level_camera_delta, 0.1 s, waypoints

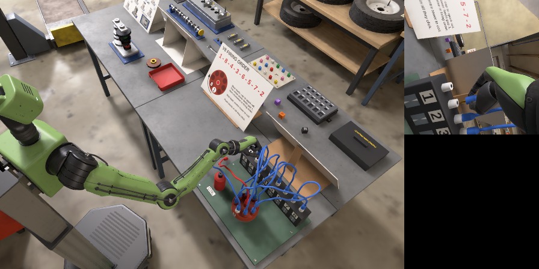R 256 1124 703, 66 72 -22, 58 -31 75, 0, tips 6 36 122, 17 58 125, 7 45 63, -10 43 56. Base. Camera 2113, 0 81 58, 100 0 0

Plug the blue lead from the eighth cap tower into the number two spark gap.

R501500500498500501499t514538480i508460475r500500501 B500500500
